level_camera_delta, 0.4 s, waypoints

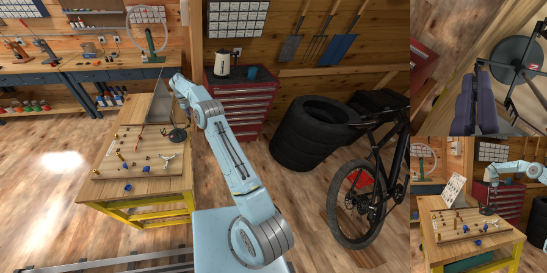R -103 533 668, 18 97 -13, -58 0 -82, 4. Base. Camera 708, 0 74 67, 100 0 0

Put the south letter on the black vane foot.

R497516500501442500496 B500501500
